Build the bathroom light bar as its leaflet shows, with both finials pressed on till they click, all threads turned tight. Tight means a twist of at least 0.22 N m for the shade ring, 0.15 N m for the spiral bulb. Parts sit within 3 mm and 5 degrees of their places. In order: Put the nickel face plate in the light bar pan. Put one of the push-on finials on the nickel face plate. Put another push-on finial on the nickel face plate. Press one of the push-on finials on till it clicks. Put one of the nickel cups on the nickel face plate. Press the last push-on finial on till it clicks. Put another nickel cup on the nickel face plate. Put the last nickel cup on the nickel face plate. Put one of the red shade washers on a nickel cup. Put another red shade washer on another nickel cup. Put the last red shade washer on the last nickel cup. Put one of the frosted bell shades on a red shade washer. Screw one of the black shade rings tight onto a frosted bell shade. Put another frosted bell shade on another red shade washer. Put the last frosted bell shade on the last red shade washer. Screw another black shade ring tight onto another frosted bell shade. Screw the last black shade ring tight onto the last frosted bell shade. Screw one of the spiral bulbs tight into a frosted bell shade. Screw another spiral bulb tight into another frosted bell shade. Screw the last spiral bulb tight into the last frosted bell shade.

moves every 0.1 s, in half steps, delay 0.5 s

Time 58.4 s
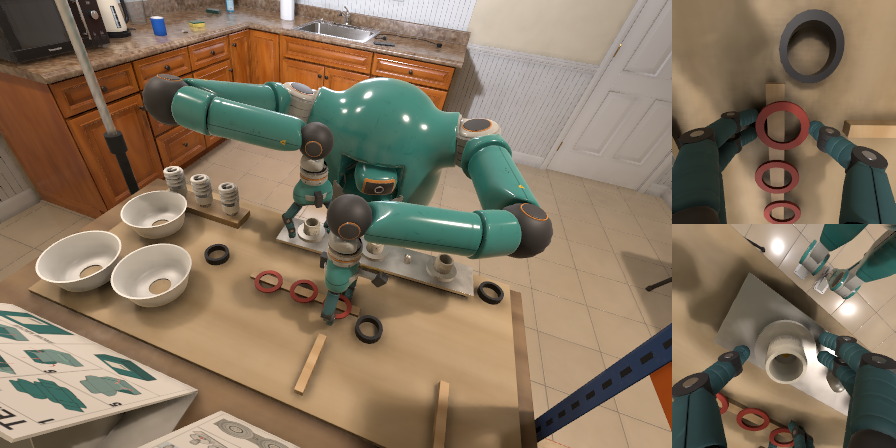C541 R495632397500600500593500537076t500453646i512546647m488546647e422565410 L513637346500600500465500406053t500534645i512465647m488463646e586584353

R498462497500498500500t500503500i500497500m500497500 L509460504
R491442482500488500500t500505500i500496500m500496500 L543452520
R481436465500476500500t500503500i500498500m500498500 L580456535500502500500
R465456437500456500500t500507500i500494500m500494500 L602464543
R452488412500440500500t500499500i500499500m500500499e487514510 L608466546e606474515
R445518404500436500500t500498500i500501500m500501500 L609468547
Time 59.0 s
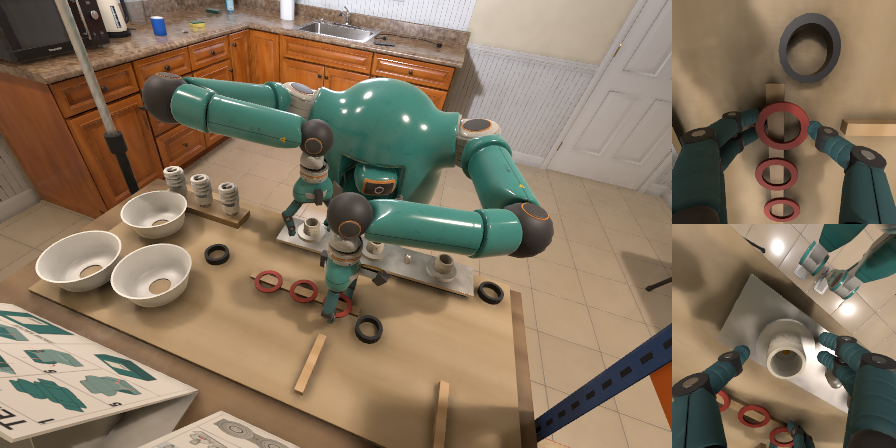C541 R495628397500600500593500538075t500453646i512545647m488545647e422562410 L513633346500600500465500406051t500533645i512466646m488465647e587582353

R446534406498436501500i500502500 L609468547502502499500
R453544416498442501500 L610472549
R459544426498448501500 L612474548
R472536447498462501500 L607484547503502498500
R482524467498476501500 L597496543
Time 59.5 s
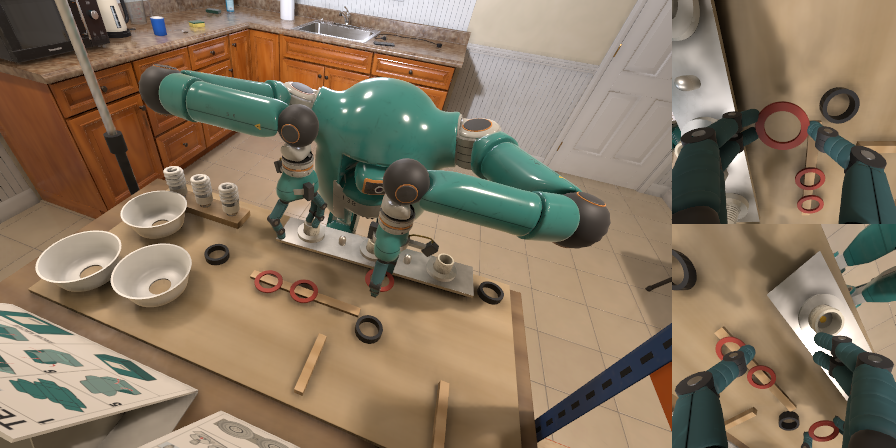C541 R486619381501600500573499568066t500458646i512541647m488541646e419562414 L536623357499600499464499407051t500533645i512466646m488465647e607577354

R492512484498488501500e500498500 L567512532
Re502494499 L534522517
R499500498 L512518504
L504508500
L500500500501500502500
